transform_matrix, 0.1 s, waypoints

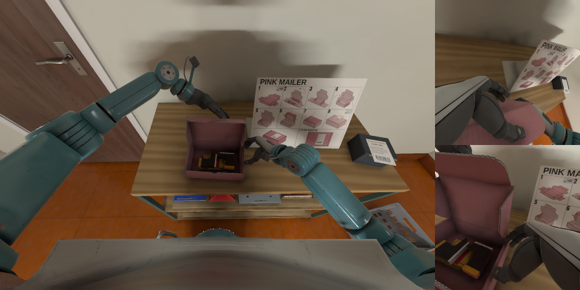R 438 -114 841, 1 55 -83, 100 -6 -3, 60, tips 15 12 124, 23 87 125, 4 87 125. L 514 -22 977, -59 -75 -29, -64 21 74, 70, tips 15 -4 124, 21 -90 125, 4 -89 125. Base. Head 0 56. Camera 136 0 1357, 56 0 -83, 0 -100 0
right matrix: 0.069 0.998 0.013 0.438 0.832 -0.064 0.552 -0.114 0.551 -0.028 -0.834 0.841; gripper: 0.060; thumb: 0.015 0.012 0.124; index: 0.023 0.087 0.125; middle: 0.004 0.087 0.125
left matrix: 0.497 -0.638 -0.589 0.514 -0.622 0.212 -0.754 -0.022 0.605 0.741 -0.291 0.977; gripper: 0.070; thumb: 0.015 -0.004 0.124; index: 0.021 -0.090 0.125; middle: 0.004 -0.089 0.125
base: 0.000 0.000 0.000
head: 0.001 0.979

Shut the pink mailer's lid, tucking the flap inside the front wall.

right matrix: 0.069 0.998 -0.013 0.436 0.838 -0.051 0.543 -0.113 0.541 -0.048 -0.840 0.833; gripper: 0.065; thumb: 0.016 0.007 0.124; index: 0.021 0.087 0.125
left matrix: 0.496 -0.638 -0.588 0.514 -0.622 0.211 -0.754 -0.022 0.605 0.740 -0.293 0.977; thumb: 0.015 -0.005 0.124; index: 0.022 -0.090 0.125; middle: 0.004 -0.089 0.126
head: 0.002 0.977
